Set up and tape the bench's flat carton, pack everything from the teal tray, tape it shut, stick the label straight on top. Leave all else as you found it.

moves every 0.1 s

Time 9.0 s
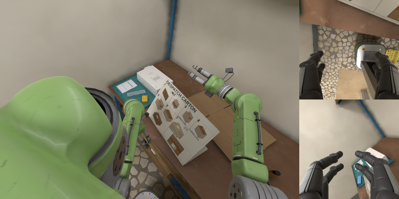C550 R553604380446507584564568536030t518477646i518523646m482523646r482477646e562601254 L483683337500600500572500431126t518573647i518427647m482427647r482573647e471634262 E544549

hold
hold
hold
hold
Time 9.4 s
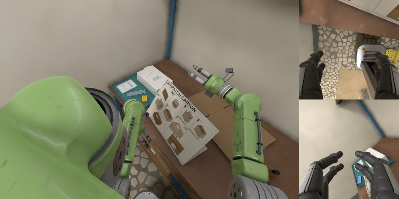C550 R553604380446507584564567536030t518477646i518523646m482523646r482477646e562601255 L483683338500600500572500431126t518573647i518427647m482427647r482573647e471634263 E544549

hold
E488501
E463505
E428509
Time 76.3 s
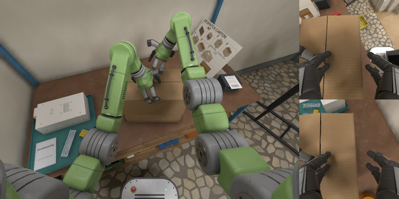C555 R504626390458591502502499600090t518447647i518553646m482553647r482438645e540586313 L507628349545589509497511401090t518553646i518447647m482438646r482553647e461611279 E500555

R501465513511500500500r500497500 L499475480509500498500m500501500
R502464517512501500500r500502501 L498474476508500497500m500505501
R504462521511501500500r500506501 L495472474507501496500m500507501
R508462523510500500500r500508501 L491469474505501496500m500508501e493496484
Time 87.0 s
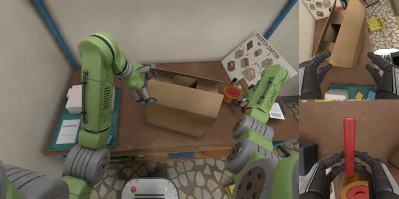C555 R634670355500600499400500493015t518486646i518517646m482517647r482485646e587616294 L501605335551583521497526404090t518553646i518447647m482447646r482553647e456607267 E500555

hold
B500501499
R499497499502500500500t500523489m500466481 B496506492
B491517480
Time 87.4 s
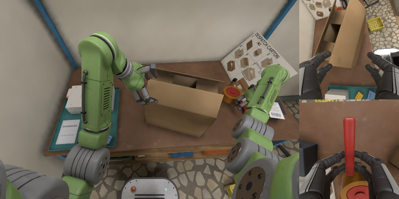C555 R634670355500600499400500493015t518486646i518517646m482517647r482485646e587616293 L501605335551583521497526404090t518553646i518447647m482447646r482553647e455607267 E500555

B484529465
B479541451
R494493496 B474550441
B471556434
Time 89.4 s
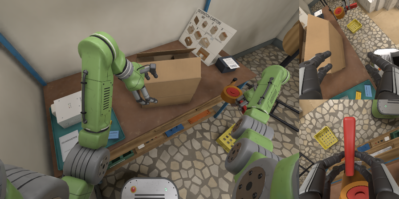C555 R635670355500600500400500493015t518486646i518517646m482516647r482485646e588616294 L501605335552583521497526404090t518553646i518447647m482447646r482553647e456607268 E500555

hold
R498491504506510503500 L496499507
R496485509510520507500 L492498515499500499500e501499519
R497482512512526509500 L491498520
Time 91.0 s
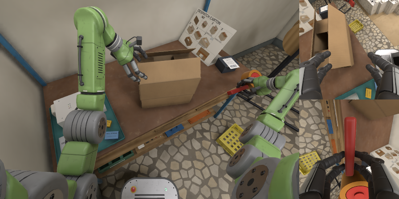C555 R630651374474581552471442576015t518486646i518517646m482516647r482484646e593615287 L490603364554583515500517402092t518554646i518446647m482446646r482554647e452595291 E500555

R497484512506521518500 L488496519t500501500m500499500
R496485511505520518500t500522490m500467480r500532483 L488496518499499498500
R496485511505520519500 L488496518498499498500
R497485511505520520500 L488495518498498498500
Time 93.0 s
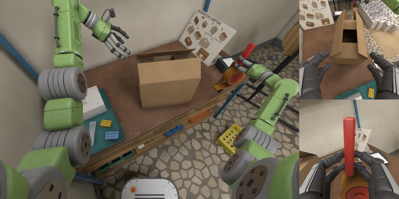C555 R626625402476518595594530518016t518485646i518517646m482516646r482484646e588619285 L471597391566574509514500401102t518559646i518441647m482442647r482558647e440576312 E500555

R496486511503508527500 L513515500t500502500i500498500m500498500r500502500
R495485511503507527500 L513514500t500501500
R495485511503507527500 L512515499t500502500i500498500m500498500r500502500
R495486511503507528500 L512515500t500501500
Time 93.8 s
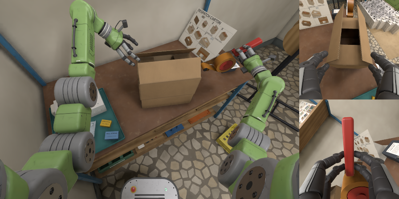C556 R624616410487499599559580509016t518485647i518516646m482517646r482485646e584619287 L480607392566574509514500401107t518561646i518439647m482439647r482561647e444584312 E500555

hold
L498499498
hold
hold
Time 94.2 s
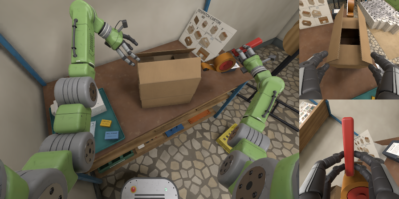C555 R624616410487499599559580509016t518485647i518516646m482517646r482485646e584619287 L480607392566574510515500401107t518561646i518439647m482439647r482561647e444584312 E500555

hold
R498497498499500501500
hold
hold
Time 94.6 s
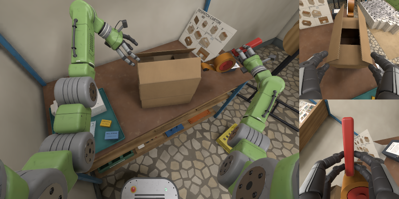C556 R624616410487500599559581508016t518485647i518516646m482517646r482485646e584619287 L480607392566574510515500401107t518561646i518439647m482439647r482561647e444584312 E500555

hold
R497499499 L499509498t500497500i500501500m500502500r500499500
R495501499 L499519497t500492501i500508501m500509501r500492501
R492503498 L499531497t500496500i500503500m500503500r500497500
R491503498 L499535497t500497501i500505501m500506501r500495501
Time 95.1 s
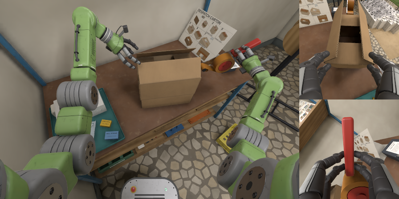C556 R622617410487500599559581508016t518485647i518516646m482517646r482485646e583620286 L480614392566574510515500401096t518556647i518444648m482444647r482556648e444588311 E500555

R490503498500499501500 L499536497t500489501i500516501m500516501r500484501
R490503498 L499532497t500503500i500502499m500503499r500498499
R490504499 L499529497i500495499m500500499r500500498
R490505499 L500528498t500499499i500503499m500504499r500498499
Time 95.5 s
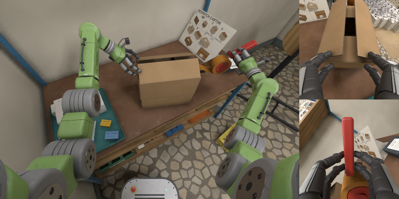C555 R619619410486500599558581508016t518485647i518516646m482517646r482485646e581622286 L481627392567574510514500401094t519557647i518447647m482450647r482551647e444596310 E500555

R490505499500499500500 L501524499t500493500i500509500m500508500r500494500
R490504499 L502523499t500490500i500515500m500510500r500490500
R489503500500500503500 L503518498t499488500i500516500m500507499r500490499
R488502499500500507500 L504515498t499487500i500516500m500506499r500491499
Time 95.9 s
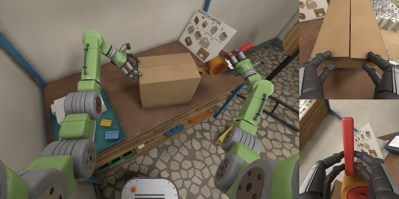C555 R615622411486500599558581509016t518485647i518516646m482517646r482485646e579623285 L481633393567573510514501401088t519553646i518449646m482460647r482542647e445598310 E500555

R487501498499500509500 Lt499487500i500516500m500506499r500493499
R488498498499500509500 Lt499492500i500510500m500500501r500499500
R491494499i501468483r501528484 Lt499497501i500503501m500495501r500505501
R493488499r501526485 Lt499500501i500500501m500492501r500508501
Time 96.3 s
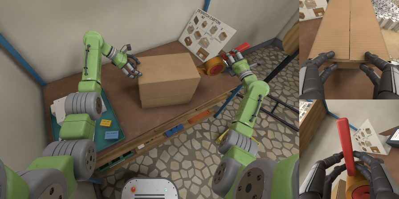C555 R611622410486499599551586508016t517484647i518516646m482521647r482489645e576625284 L481634393567574510514501401074t519546646i518457646m482462647r482537646e444599310 E500555

R495481500 Lt499501500i500498501m500493500r500509501
R496477500499499503500i500469484r500524486 Lt499501500i500496501m500494500r500509501
R497473499 Lt499502500i500495501m500495500r500509501
R496473499500499502500 L501507497499500501500r500509500
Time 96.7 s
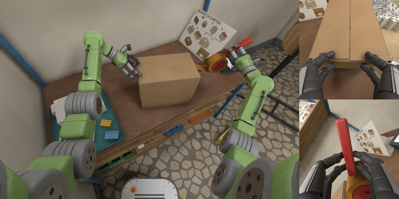C555 R611614410486500599551586507016t517484647i518515646m482521647r482489645e577623284 L481634393567574510514501401074t519547647i518457646m482454647r482540647e445599310 E500555

R492471499501499495500 Li500494500r500509500
R488470499502499488500 Lt499503500m500498499r500509500
R483469497503500484500 Li500493500
R479470496503500482500
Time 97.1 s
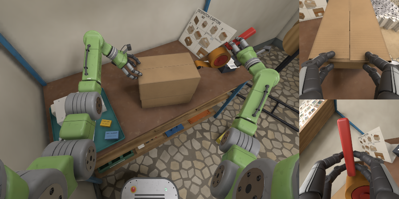C555 R608602409485500599564576510016t517484647i518516646m482520646r482488645e576621284 L482634393567574510514501401074t519547647i518457646m482451646r482545647e445599310 E500555

R472471495503500482500 Lm500499500
R466474495503500481500
R468481496503500481500
R471490497502499481500
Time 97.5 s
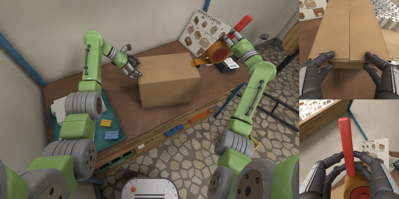C555 R597591408486499599583554512016t517484647i518516646m482519646r482487645e571622283 L482634393567574510514501401075t519547646i518456646m482450646r482546647e445599310 E500555

R465496496502499483500
R455500494501499484500
R445503494500499485500t501525487i500468482m500465482r500528484
R440507495499499487500
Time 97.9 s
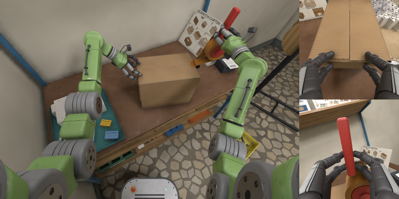C555 R582585405486497599594530514016t518484647i518516646m482521646r482489645e564624281 L481634393567574510514501401075t519547646i518456646m482450646r482546647e445599311 E500555

R439509496498499489500 Lr500504500
R441495495501499491500 L500506500
R441486491502499492500i500469483m500457480r500520488 L498498497
R441488489502499493500r500518490 L494490495499500500500
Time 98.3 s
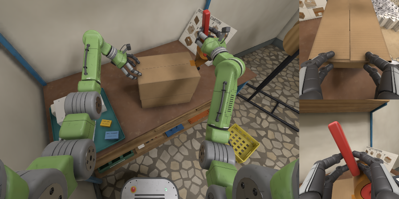C555 R559586402487500599599510513016t515482647i518514646m482529648r482495642e555626275 L481633392566574510514500401077t519548646i518455646m482450646r482547647e445598309 E500555

R444490489502498494500 L488480494500500497500t500503500i500494501m500499500r500503500
R448490490501498496500i500471484r500515492 L482473494502500492500t500501500e486496499
R451492491501498498500 L478476491502500488500t500505500i500494500m500494500r500507500
R454493492501498499500 L477481489504501486500t500501500i500498499m500498500r500503500
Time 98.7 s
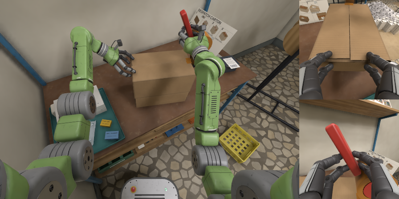C556 R540582399487500599599492513016t514482647i518514646m482531648r482496642e549626272 L473625390572569511515500401087t518552647i518449647m482450646r482549646e439597308 E500555

R462496493501498502500i499471484m499452478r499513492 L484490488512505489500t500506500i500494499m500491500r500510500
R472497494500499504500 L493499486521508494500t500499500i500499500m500495501r500506500
R478498495500499505500t506528486i499471484m499451478r499513493 L501506484526510498500t500505500i500495500m500491501r500512500
R479497496501498505500i499471484m499451478r499512493 L505509482528511499500t500499500i500500501m500499501r500506500
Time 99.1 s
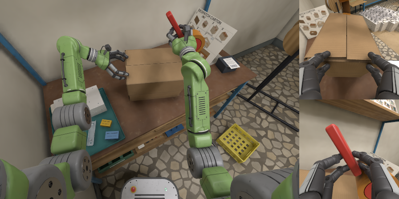C556 R529582397487501599598484513017t514481648i518514646m482531648r482496642e546626271 L467624385578559521508523403094t518555647i518445646m482440646r482556647e436606299 E500555

R479498496501498505500i498471484m498451478r498512494 L505511481529512499500t500506500i500495500m500497501r500509499
R479501497500498505500i498472484m498451478r498511494 L505514481529513499500t500503500i500498500m500503502r500501500
R478502498500498506500i498471484m498450478r498510495 L506516482529514500500t499511500i500493500m500498502r500504500
R480504499499498505500i498472484m498452477r498514492 L503516484528512501500t499504500i500497500m500502501r500497501
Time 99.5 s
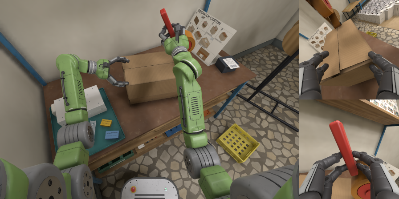C555 R521580396486499599597481514016t519481647i518514645m482521647r482489645e543626273 L467628380582548530495559419098t520555647i518441647m482437647r482563646e437618289 E500555

R483504499499499502500t500528486i498472485m498462480r498525486 L501520483528511501500t498514499i500493500m500496500r500503501
R483504498499499500500i498472485m498463480r498527485 L500513483529510500500t500503500i500497500m500500499r500501501
R484504497500500499500i498472485m498463480r498526486 L499514482529510500500t500507500i500492500m500494500r500507500
R483503496500500498500i498472485m498462480r498525486 L499514482528510500500t500501500i500498500m500499500r500502500
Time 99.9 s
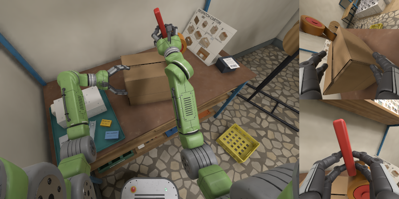C555 R514581395485499599597480514016t519481647i518514645m482521647r482489644e540626272 L467635372586536535485585450117t518567647i518434647m482434647r482566647e438628279 E500555

R483503497500500497500i498472485m498462480r498526486 L500513483528510500500t500505500i500494500m500494500r500506500
R482503497500500497500i499472485m499462480r499526486 L502513486527510500500t500501500i500499500m500498500r500501500
R475503496500500495500i499472485m499462480r499526486 L509514492522508500500t500505500i500495500m500494500r500505500
R466504495501500493500i499472486m499462480r499526486 L516513499515505500500
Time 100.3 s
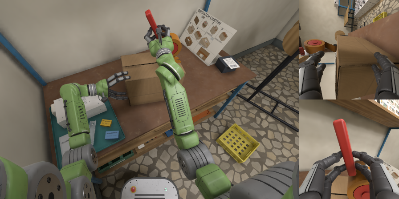C555 R505581394485500599596474514016t519481647i518514645m482521647r482489644e538625273 L469640367591523535481597486126t518571647i518429647m482428647r482571647e439633274 E500555

R456504493502500491500 L526512507508503500500i500497500
R450504491502500489500 L533512513
R448505491502500489500 L533512515
R449505491502500490500 L526512512
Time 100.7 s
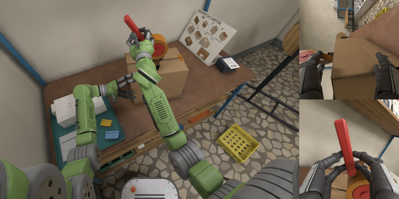C555 R486584391486500599591460513016t519482647i518514646m482521647r482488645e530625274 L480645372592521533480598493126t518574647i518426647m482425647r482575647e442634276 E500555

R451506491501499491500 L515513506
R454506491501499492500 L506513501r500499500
R462505492501499494500 L501511499
R472504494501499496500 L500508500
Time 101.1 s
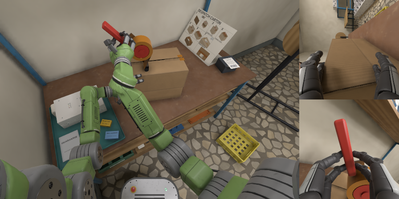C555 R468586389486500599586450513016t519482647i518514646m482521647r482488644e521623275 L484650373592521533480598493126t518574647i518426647m482425646r482573647e443634277 E500555

R485503497 Lm500502501
L501503499m500505501
R501500499500500500500 Lm500507502r500502499
Lm500508503
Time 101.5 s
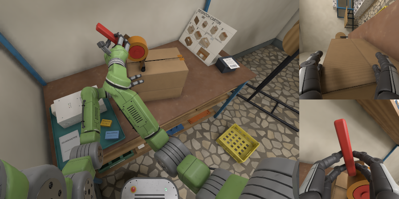C555 R463587388485500599584448513016t519482647i518514646m482521647r482489644e519622275 L484652374592521534480598494126t518574647i518426647m482421644r482573647e443634277 E500555

Lm500509504
R501498500 L500501498m500511504
R501492500 L501501492r500502500
R501484499 L500501484m500512505r500501500
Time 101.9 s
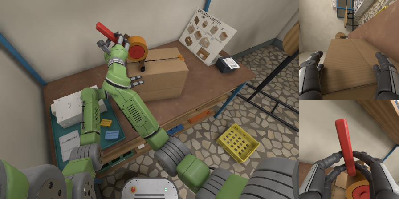C555 R463586388485500599584448513016t520482647i518514646m482520647r482488645e519622275 L484652372592521534480598494126t518574647i518426647m482428647r482575646e443635276 E500555

R501479498 L489500477m500510504
R502478497 L479498475m500499500r500499500
R501485497t498527487i501471485m501465480r501529484 L483498483m500495498
R501493498 Lm500494498
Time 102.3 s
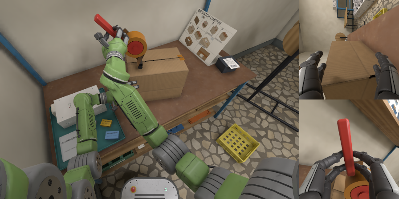C555 R463580388485500599585449513016t520483647i518515646m482519647r482487645e518619277 L478652365592521534480598493126t518574647i518426647m482430648r482574646e443637269 E500555

R501497499 L500499499
R502498500501500498500
hold
hold
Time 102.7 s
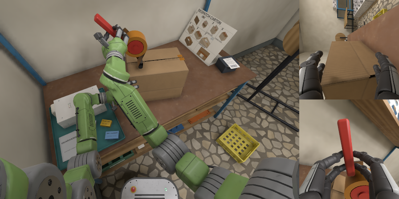C555 R463580388485500599584448513016t519483647i518515646m482519647r482487645e517619276 L478652364592521534480598493126t518574647i518426647m482426647r482574646e442637269 E500555

Ri501471485m501465480r501529485
Ri501471485m501465480r501529484 L501499498
R503498498i502471485m501465480r501529484
R504498498i502471485m502465480r502529484
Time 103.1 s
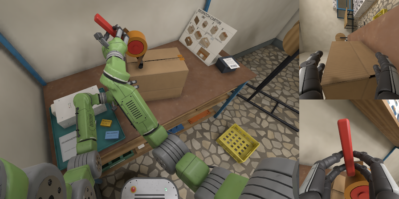C555 R463579388485499599584447513016t519483647i518515646m482519647r482487645e518619277 L478652364592521534480598493126t518574647i518426647m482426647r482574646e443637269 E500555

Ri502471485m502465480r502529485
R502499498i502471485m502465480r502529484
Ri502471485m502465480r502529484
Ri502471485m502465480r502529484
R504497499i502471485m502465480r502529484 L501497499499500500500t500498500i500502501m500502501r500497501
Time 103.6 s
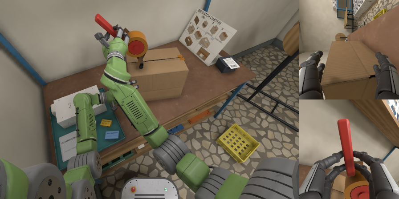C555 R463580387485499599584448513016t519483647i518515646m482519647r482487645e518620276 L478652364592521534480598493126t518574647i518426647m482426647r482574646e443637269 E500555

R516494501500500502500t498526487i502471485m502465480r502529484 L500489501497498500500t500499500i500501500m500500499r500499500
R532490503499500505500i502471485m502465480r502529484 L499478504494497500500m500501500
R549486505499500508500i502471485m502465480r502529484 L498467506490496501500t500496501i500506502m500505502r500494502
R560484506499500510500i502471486m502465480r502529485 L497460508487494501500t500498500i500502500m500502500r500498500
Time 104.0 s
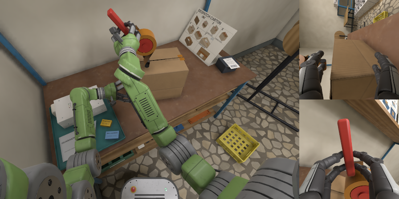C555 R478576390485500599589456514016t518483647i518515646m482519647r482487645e523620276 L477643367590525535481596482125t518571647i518430648m482429648r482571647e443635270 E500555

R565485507498501512500i502471486m502465480r502529485 L496459510485493502500t500496501i500506502m500506502r500494502
R566488508498501514500i503471485m502465480r502529484 L495461512484493501500t500491502i500514503m500515503r500485503
R565491509498500514500i503471485m502465480r502530484 L494463513483493501500t500499499i500499499m500499499r500501499
R565494510498500515500i503471485m503464480r502530484 L493466512483492501500t500496501i500506501m500506501r500493501
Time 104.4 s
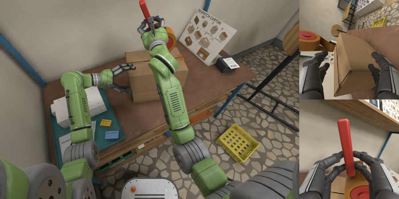C555 R501572393485500599595472515016t518483647i518515646m482519647r482487645e534621276 L474629371586534537482590461111t518565648i518438650m482439650r482562649e441629276 E500555

R565496510498500516500i503471485m503464480r503529484 L493470512483492502500t500503498i500494497m500494497r500506497
R565498510498501517500i503471486m503464480r503529484 L494472512483492502500t500498500i500501500m500501500r500498500
R565499510497501517500i503471486m503464480r503530484 L495474512483492502500t500489501i500515502m500515502r500485502
R565502511497500517500i503471486m503464480r503529484 L495477512483492501500t500498499i500501498m500500498r500500498
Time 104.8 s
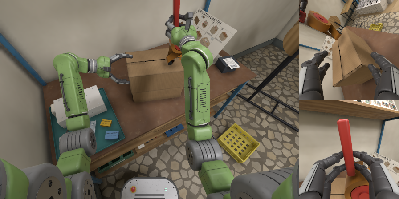C555 R530572398485501599599500515016t518483647i518515646m482519647r482487645e544621277 L471617377581546537486575436101t518560648i518443650m482443650r482557649e439620285 E500555

R564504512497500518500i503471486m503464480r503529484 L494479512483492501500t500496500i500502500m500502500r500497500
R564507512497500519500i503471486m503464480r503529484 L494481512483492502500t500492500i500507500m500507500r500492500
R563508512497501520500i503471485m503464479r503529484 L494483512483492502500t500501499i500498499m500498499r500501499
R563511512497501520500i503471485m503464479r503529484 L493485512483492501500t500497500i500506500m500506500r500494500
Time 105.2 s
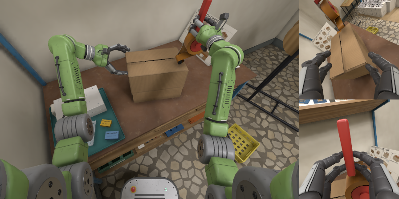C555 R556576404484501599595528515016t518483647i518515646m482519647r482488644e554620279 L468611383576556533493557418097t518557647i518444649m482444649r482555648e437610293 E500555

R561514513497500521500i503471485m503464479r503529484 L493488512484492501500t500505499i500494498m500494498r500507498
R560518513497500522500i503471485m503463479r503529484 L493490512484492502500t500501499i500497498m500497498r500504498
R559521514497500523500i503471485m503463479r503528484 L494492512483492502500
R558525514497500523500i503471486m503463479r503528485e515496508 L494495512483492502500t500499499i500500499m500500499r500500499e498475523
